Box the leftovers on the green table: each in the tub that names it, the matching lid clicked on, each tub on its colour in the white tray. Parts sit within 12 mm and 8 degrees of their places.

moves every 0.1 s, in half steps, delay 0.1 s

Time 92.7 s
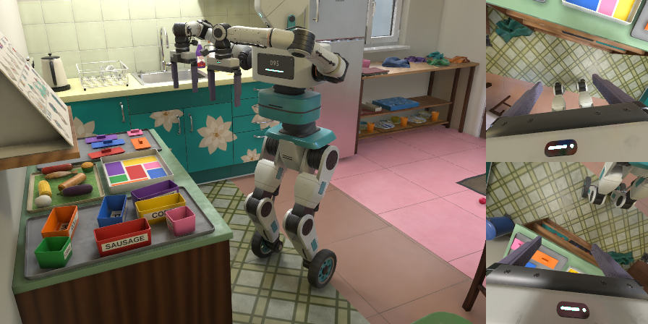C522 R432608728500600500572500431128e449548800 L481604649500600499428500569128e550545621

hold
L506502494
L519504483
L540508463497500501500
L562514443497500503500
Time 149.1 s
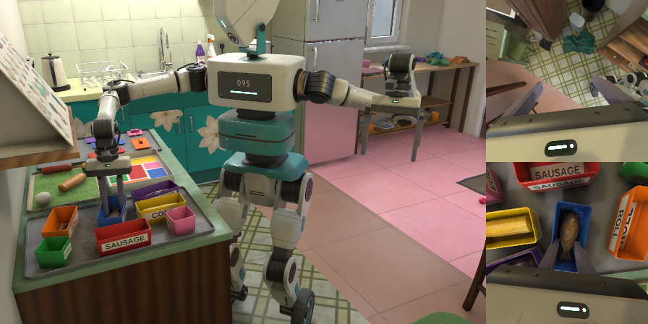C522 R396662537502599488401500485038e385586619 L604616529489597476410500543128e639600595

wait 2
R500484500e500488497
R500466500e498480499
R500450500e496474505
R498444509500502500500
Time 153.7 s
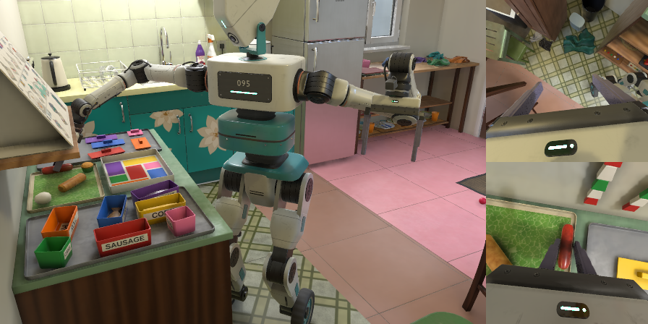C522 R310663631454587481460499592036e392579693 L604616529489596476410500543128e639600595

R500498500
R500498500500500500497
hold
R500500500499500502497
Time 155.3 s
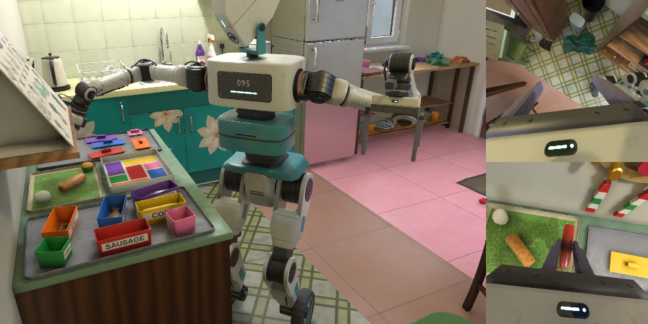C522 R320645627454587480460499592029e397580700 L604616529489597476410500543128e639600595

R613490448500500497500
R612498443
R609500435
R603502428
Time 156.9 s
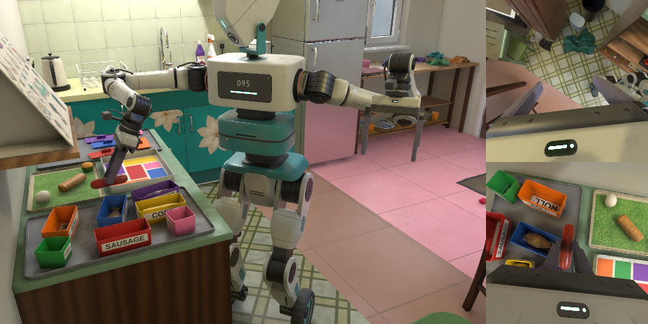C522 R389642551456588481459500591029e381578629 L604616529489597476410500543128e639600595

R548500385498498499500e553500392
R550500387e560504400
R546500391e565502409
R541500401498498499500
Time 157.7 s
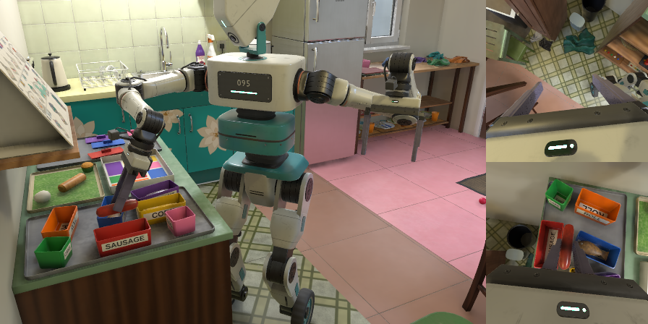C522 R407643509458589481459499591029e405579590 L604616529489597476410500543128e639600595

hold
hold
hold
hold
hold
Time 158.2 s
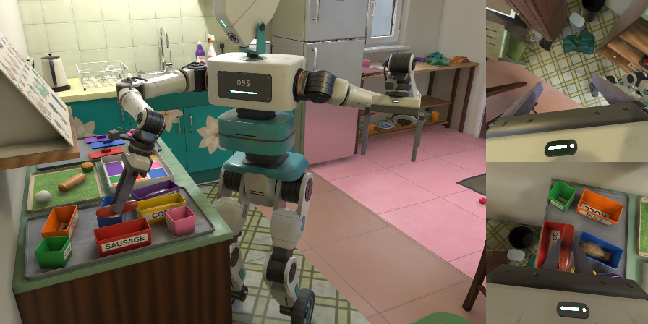C522 R407642508458588480458500591029e405579590 L604616529489597476410500543128e639600595

R504506488
R512514474
R521528460
R521536453
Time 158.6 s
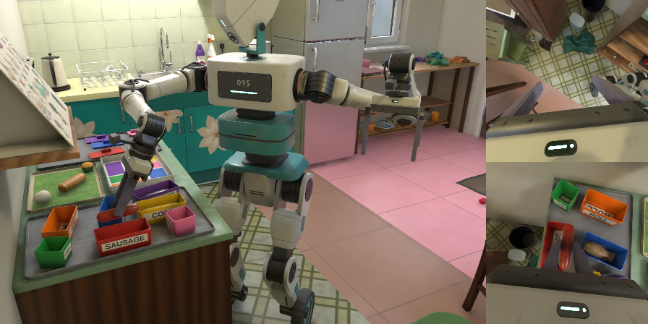C522 R409645504458589481459500591029e408580588 L604616529489597476410500543128e639600595

R516544467
R507546485
R501546496
R501544498
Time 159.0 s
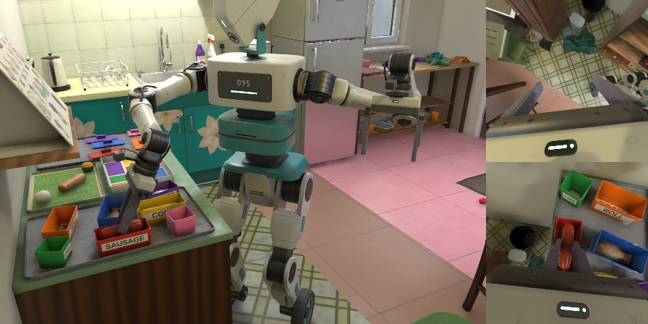C522 R411655499458588481459500591029e416585582 L604616529489597476410500543128e639600595

R500534500
R500522500500500500503
R500512500
hold
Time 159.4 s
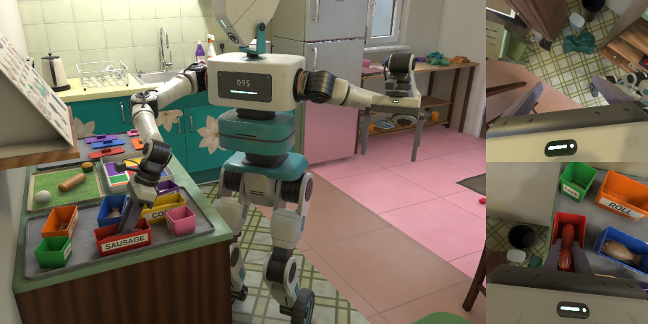C522 R412661498458589481459500591029e418588582 L604616529489597476410500543128e639600595

hold
hold
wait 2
R500484500
R500466500
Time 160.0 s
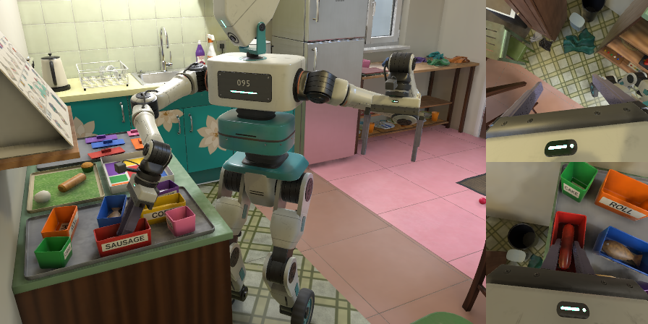C522 R412661498458588481459500591032e418589582 L604616529489597476410500543128e639600595

R500450500
R496446505499500502500
R479450527498498506500
R458460554497498508500
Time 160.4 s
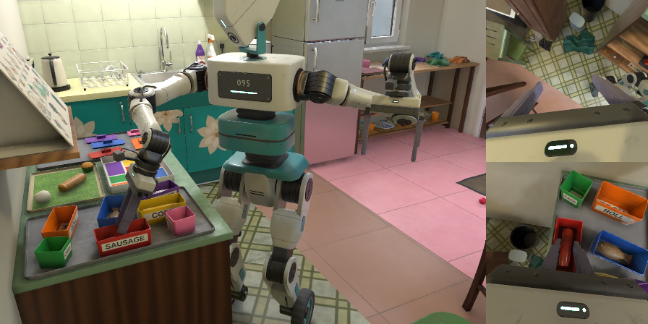C522 R411652499457588480458500591032e416584583 L604616529489597476410500543128e639600595

R437478578495498509500
R429492589494496511517
R427502595493496512500
R425502597495496514500
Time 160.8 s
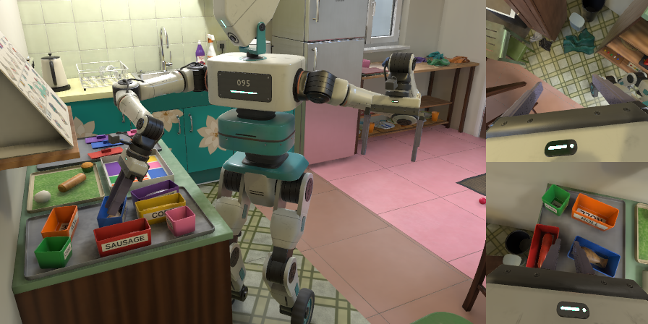C522 R399646514452584475456501590032e398580597 L604616529489597476410500543128e639600595

R424502595495498514500e437492601
R424504595495498514500
R427504595495496514500
R428504596495496514500
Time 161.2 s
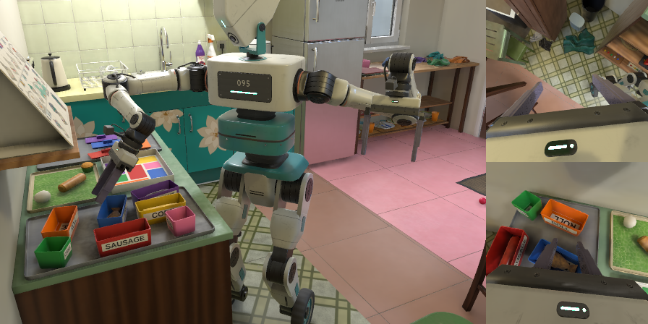C522 R383646535444577469453501588049e384580619 L604616529489597476410500543128e639600595

R427502595495498514500
R425500594496498512500
R422498589496498512500
R418496586493498512500
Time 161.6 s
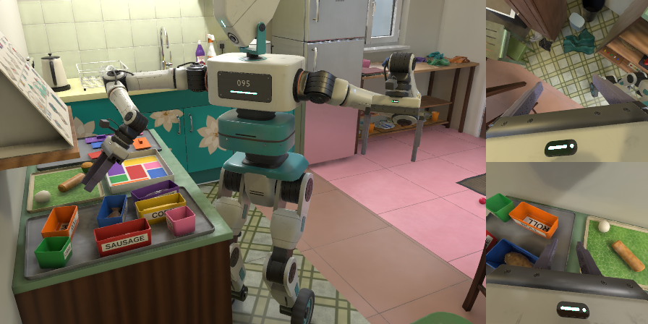C522 R367647556438570464451501587049e378581646 L604616529489596476410500543128e639600595

R419494579494498511500
R426494569497498510500
R445496548497498508500
R467498530
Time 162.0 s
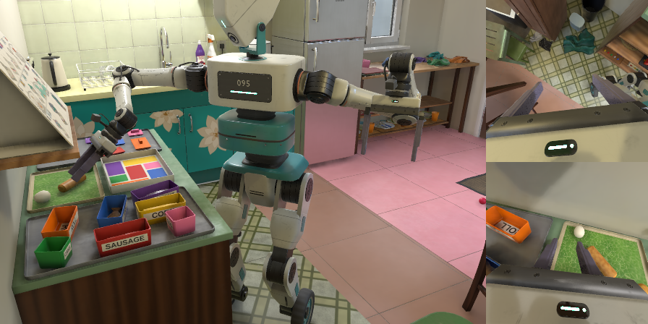C522 R350646573433563460449500586049e381581670 L604616529489596476410500543128e639600595

R483500515
hold
hold
hold
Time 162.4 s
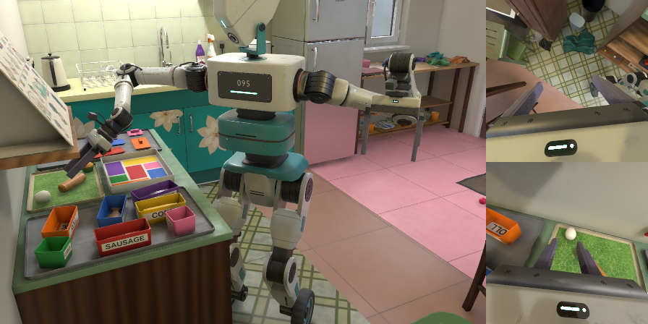C522 R345645577433562459449500586049e383580676 L604616529489596476410500543128e639600595

hold
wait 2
R485504496500498500500
R469510494500496500500
R450516489500494500500
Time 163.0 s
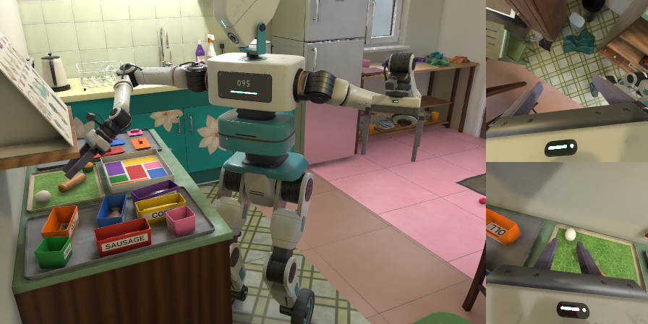C522 R343646576433562459448500585049e383580675 L604616529489597476410500543128e639600595

R435522485500492500500
R439530481500492500500
R450536476
R460536474e486504456
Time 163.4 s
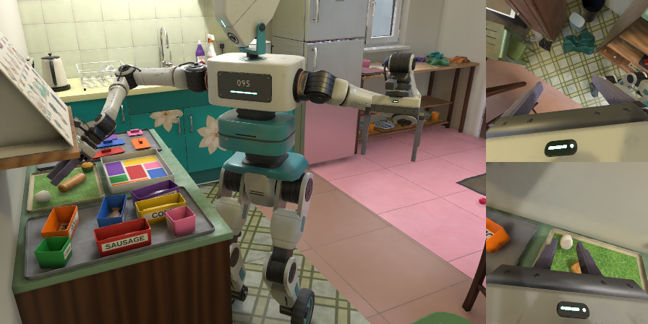C522 R330652573435562456444500583049e382581673 L604616529489596476410500543128e639600595

R466532476e489500459
R477520484
R488512493
R495504496
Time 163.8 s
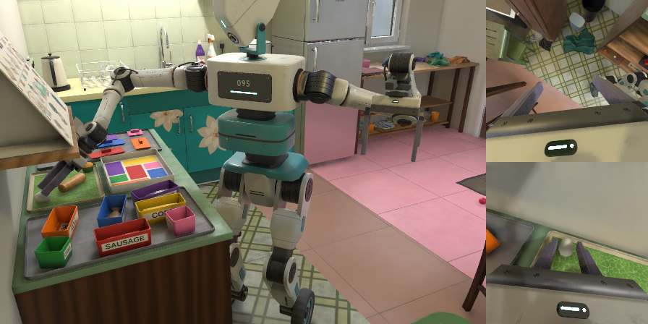C522 R324658568435562455443500582049e380582665 L604616529489597476410500543128e639600595

hold
R500500500
R500500500500500500497
R500500500500500500496
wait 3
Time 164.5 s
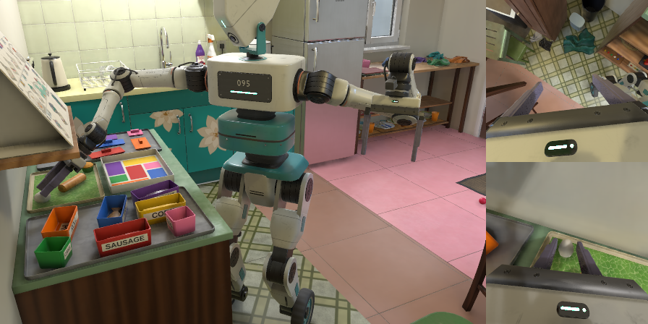C522 R324658568435562455443500582048e380582664 L604616529489597476410500543128e639600595

R500500500500500500497
hold
R500500500500500500497
hold
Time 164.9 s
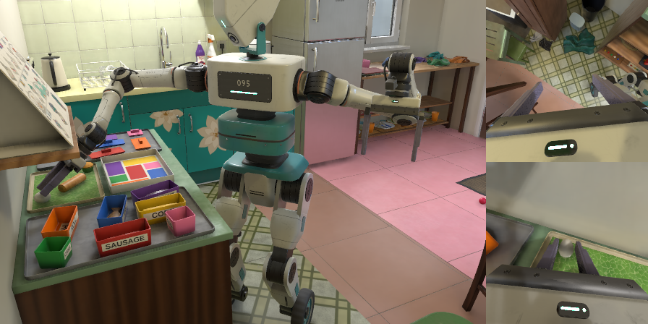C522 R324658568435562455443500582042e380582664 L604616529489597476410500543128e639600595

R500500500500500500497
hold
R500500500500500500497
hold
hold
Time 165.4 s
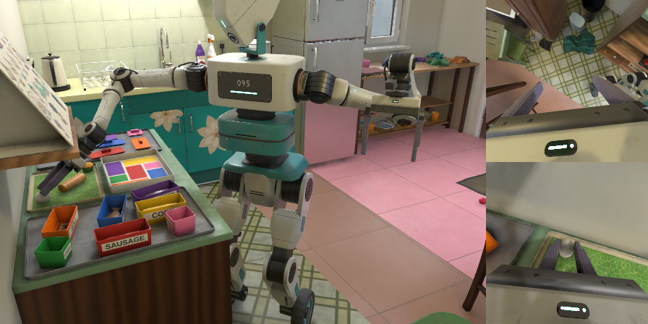C522 R324658568435562455443500582036e380582664 L604616529489597476410500543128e639600595

R500500500500500500496
R500500500500500500509
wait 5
R500484500
R503466502
R521458506
R544462511500498500500
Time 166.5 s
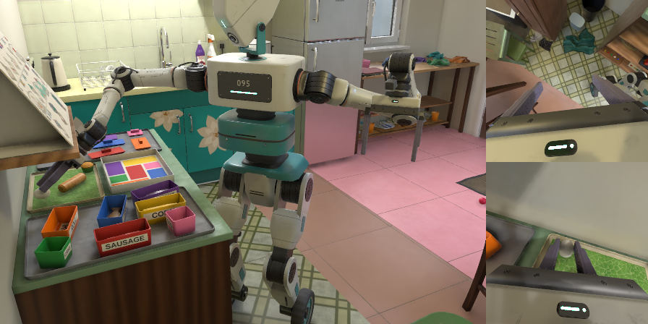C522 R324653568435562455443500582036e380581665 L604616529489597476410500543128e639600595

R581478507500488500500
R610496499500476500500
R622496483500468500500
R622486463500462500500
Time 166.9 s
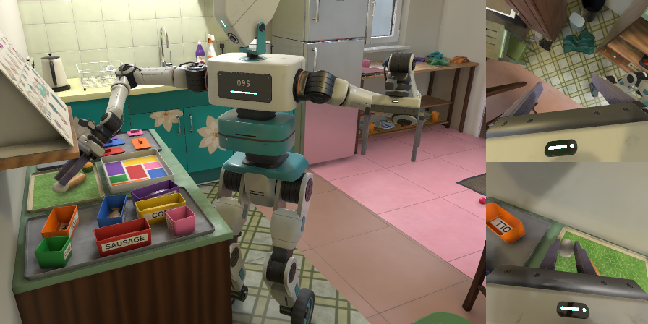C522 R344650569441562448434500575036e382581673 L604616529489597476410500543128e639600595

R614476441500458500500
R605470427500456500500
R592466410500452500500
R584466401500448500500e485490451 Le500498500
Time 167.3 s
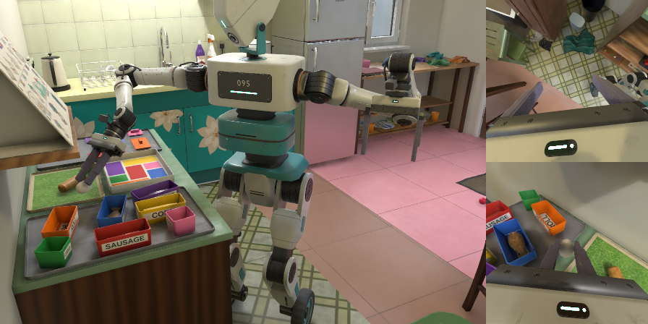C522 R368644556460562432414499551036e382581673 L604616529489597476410500543128e639600595

R586472402498446499500e486486443
R596480412498446499500e487488442
R608492429500448500500e490490437
R616498441500452500500e495488435 Le500504497
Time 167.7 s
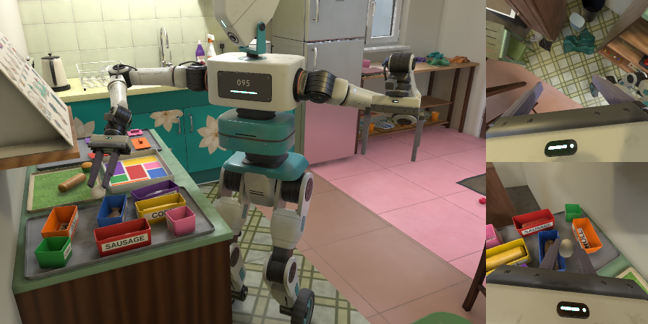C522 R388639535490562422401500513036e379578661 L604616529489596476410500543128e639600595

R620502449500454500500e497488432
R622500453500456500500e502486426
R624494454500456500500e507476419
R619490453500456500500e513472411
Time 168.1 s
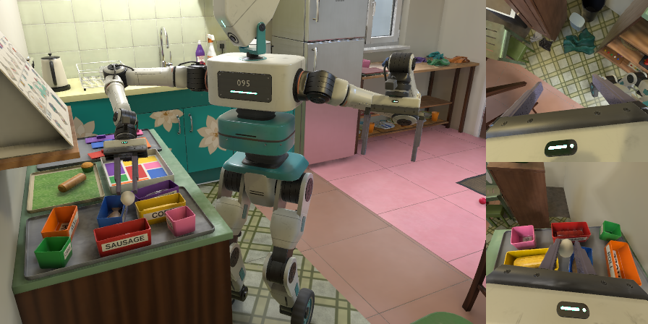C522 R415639524517562423402500478036e378575645 L604616529489597476410500543128e639600595

R613492456500458500500e516476417
R602496460498464499500e520490422
R573500471498478499500
R543500483500490500500
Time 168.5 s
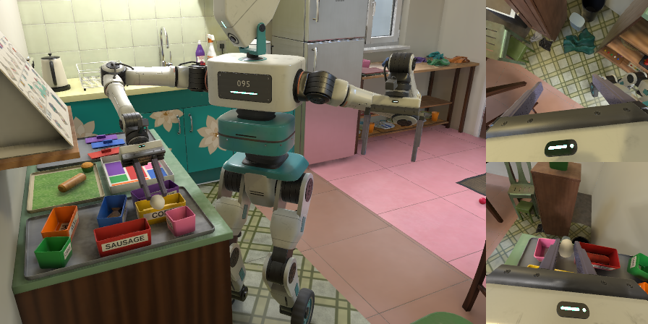C522 R438637514538562431413500451036e382571627 L604616529489597476410500543128e639601595

R519502495
R506500499
hold
hold
hold
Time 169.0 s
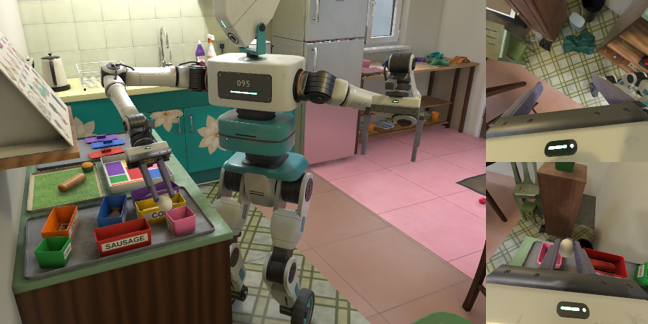C522 R442638513540562432414500449036e383571622 L604616529489597476410500543128e639600595

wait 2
R512506507
R525516517
R537528524
R544540529
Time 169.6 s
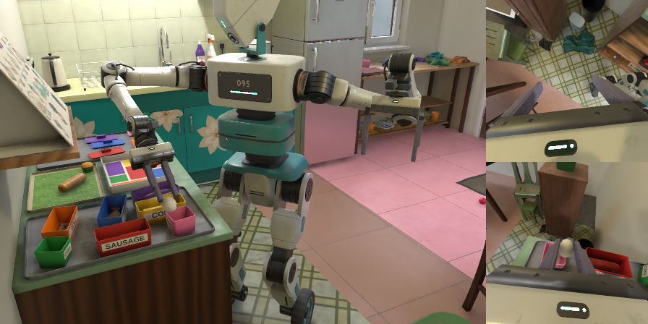C522 R445640515540562432414500450036e383571622 L604616529489597476410500543128e639600595

R531546522
R513548510
R503548502
R500546500
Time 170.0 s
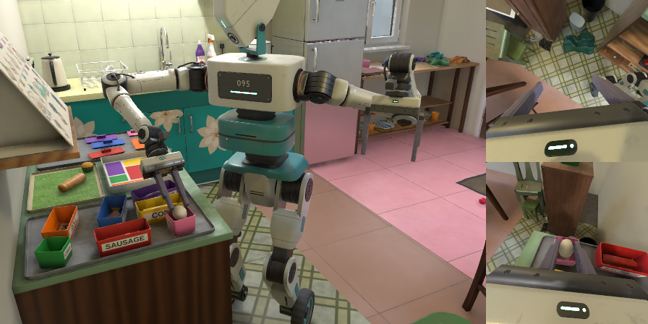C522 R451650519540562432414500449036e383580622 L604616529489597476410500543128e639600595

R500536500
R500524500500500500510e502514497
R500510500500500500503e502506497
Re500502500
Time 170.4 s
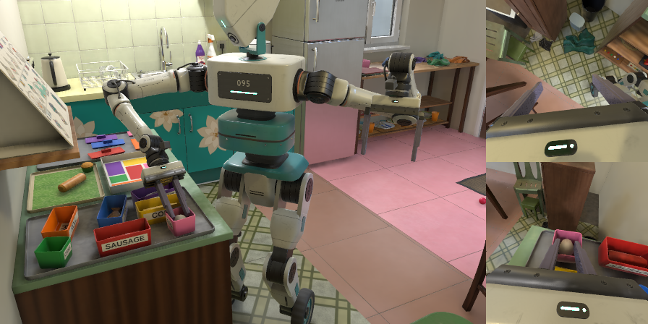C522 R451657519540562432414500449036e384585621 L604616529489596476410500543128e639600595

hold
hold
R498502499
hold
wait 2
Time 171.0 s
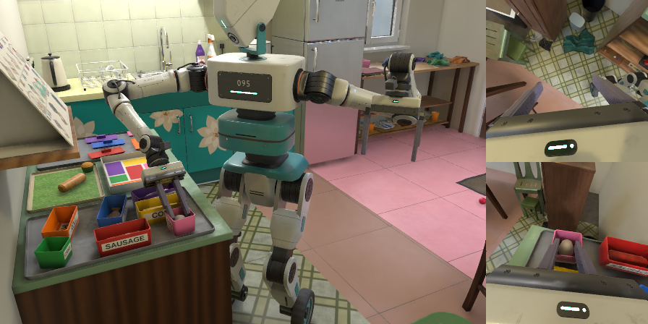C522 R451657519540562432414500449039e384586621 L604616529489596476410500543128e639600595

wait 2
R500484500
R499464502e495472506
R493448512501502498500e492454514
R481444531508504496500
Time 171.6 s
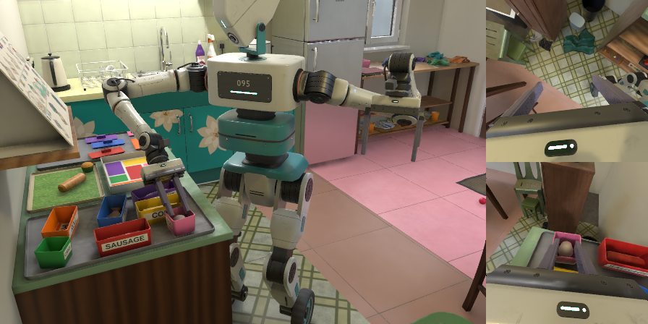C522 R451653519540562432414500449039e383583621 L604616529489597476410500543128e639600595

R458458561520512490500
R439476592532518484489
R431492609533520483500
R432498611532518484500
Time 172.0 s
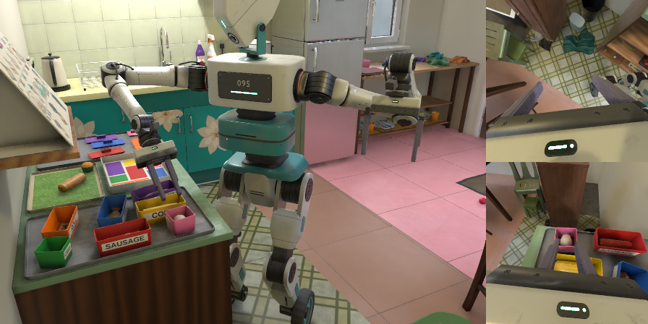C522 R442645532538568438410513458039e380571634 L604616529489597476410500543128e639600595

R432504611531518486500
R433504610531518489500
R430506610530518490500
R429506612530520490500
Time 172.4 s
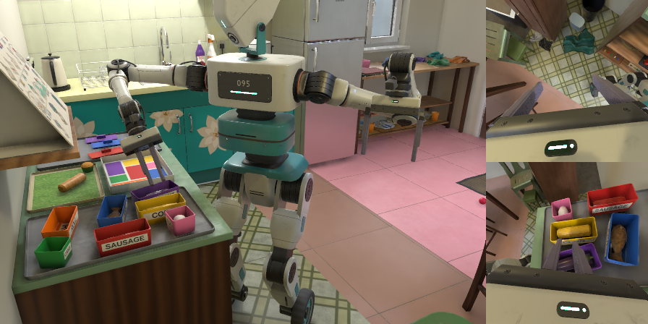C522 R427644556538577449408530476028e379574660 L604616529489596476410500543128e639600595

R428506613532522492500
R428506613533522493500
R424506611532524494500
R424506611532524494500e537534564
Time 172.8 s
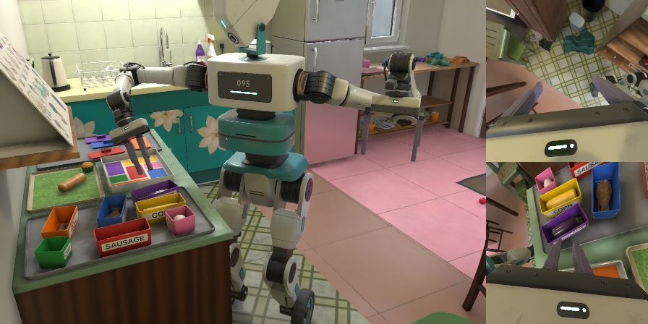C522 R412645580536584461408539499028e385581682 L604616529489596476410500543128e639600595

R423506613532524494500e536534555
R422506611532526497500e533528546
R423506613533526500500
R422504611530526500500
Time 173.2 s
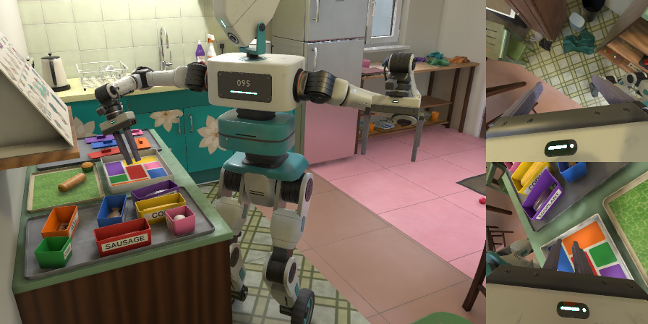C522 R396646604534590473412540525028e393588694 L604616529489596476410500543128e639600595

R420504613530526500500
R419506612530526503500e517504518
R419506612530526503500e510502510
R419504612530526503500e507486510
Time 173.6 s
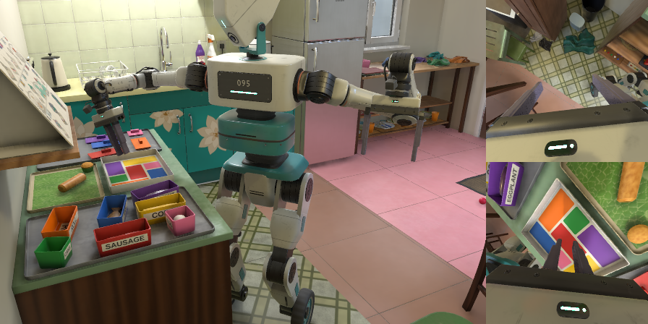C522 R380647628530594487419533549028e399590701 L604616529489596476410500543128e639600595

R420504613531528506500e504466511
R419502612529528508500e498464503
R417502610529528508500e492464497
R418504609528526509500e491470493
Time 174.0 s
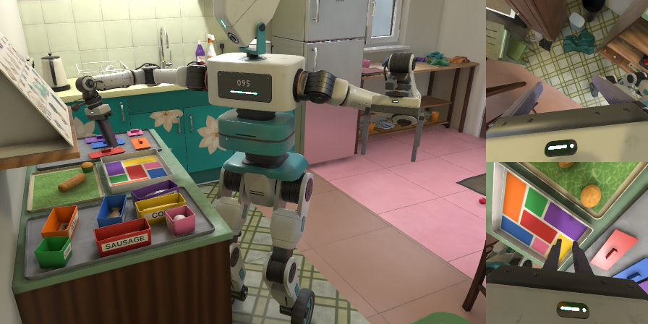C522 R363648651527596500431519569028e400585703 L604616529489596476410500543128e639600595

R423504603524522511500
R431502593518518509500
R447502568514510505500
R467502543508504503500
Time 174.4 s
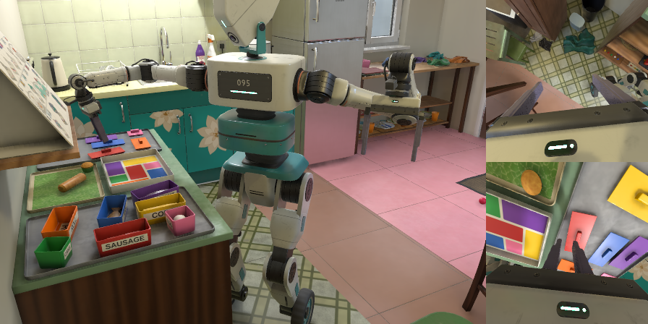C522 R347648673523597511443504582028e398580701 L604616529489596476410500543128e639600595

R483500519505502504500
hold
hold
hold
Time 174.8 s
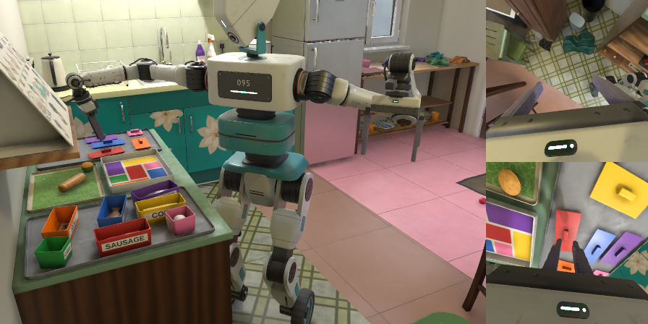C522 R343648678522597514445500583028e397580699 L604616529489596476410500543128e639600595

hold
hold
hold
R509516502
R515536504
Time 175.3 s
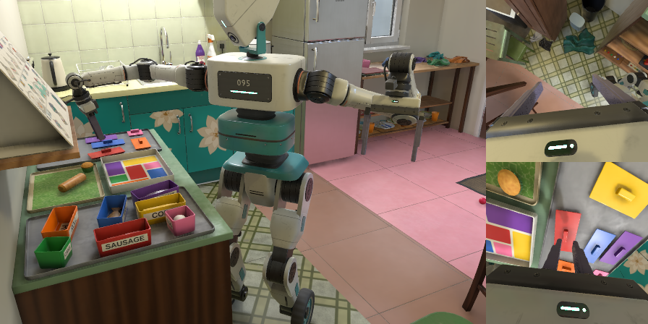C522 R343649678521597514445500583028e397579699 L604616529489597476410500543128e639600595

R516556505500498500500
R518564503e505508506
R512552501e503510502
R502530501
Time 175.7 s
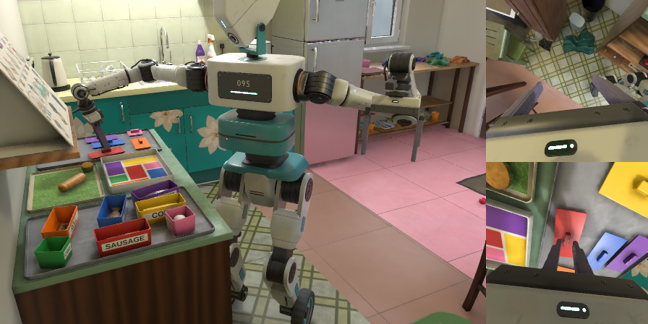C522 R347661679522596515444500583028e398580701 L604616529489597476410500543128e639600595

R500514500
R500504500
hold
R500500500500500500472
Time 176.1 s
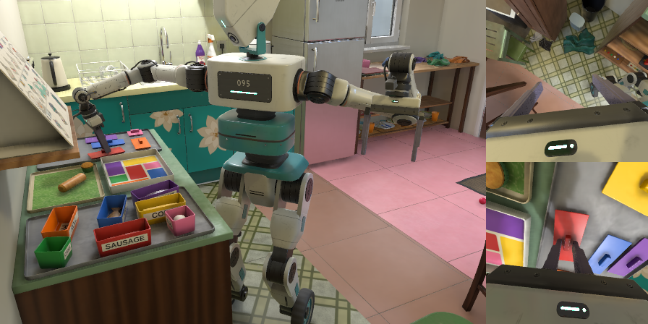C522 R347664679521597515444500583028e398581701 L604616529489596476410500543128e639600595

hold
hold
hold
hold
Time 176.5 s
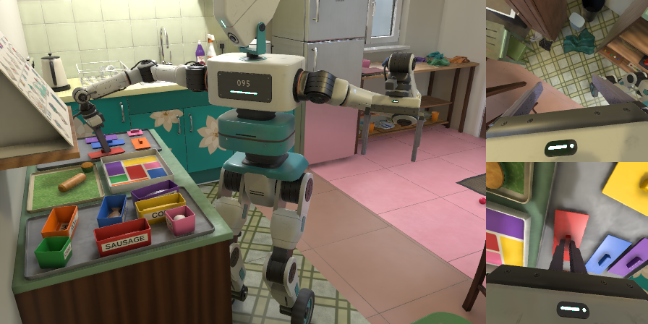C522 R347664679521597515444500583013e398581701 L604616529489597476410500543128e639600595

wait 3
R500482500
R501460498
R509432485500492500500
R521416466500480500500e511498511
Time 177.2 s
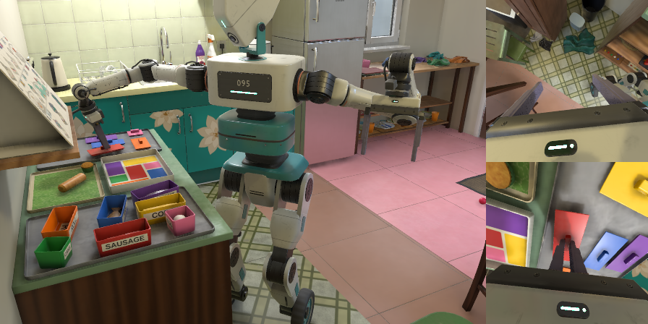C522 R347658679521597515443500583013e399580702 L604616529489597476410500543128e639600595

R539430439500458500500e504488505 Le500500500
R553454415501442498500e495484494
R561478398502438497500
R560492390500440497500
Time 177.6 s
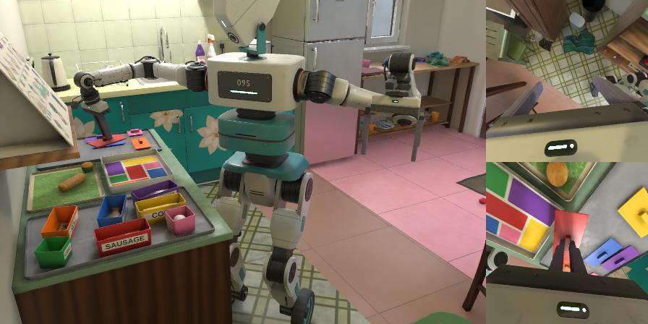C522 R356644664514597522419498559013e400578703 L604616529489596476410500543128e639600595

R560500387498440496500
R559502384497440498500
R553506382498440499500
R549506381498440499500
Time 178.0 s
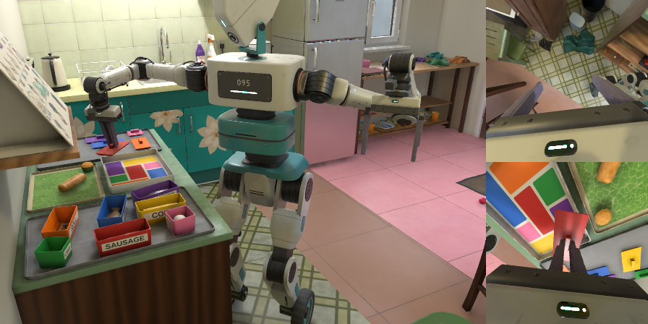C522 R369644639504597526402499517013e393577695 L604616529489597476410500543128e639600595

R543506379498438499500
R539504378498436499500
R535502376500436500500
R534502374500436500500e472500385 Le502500501
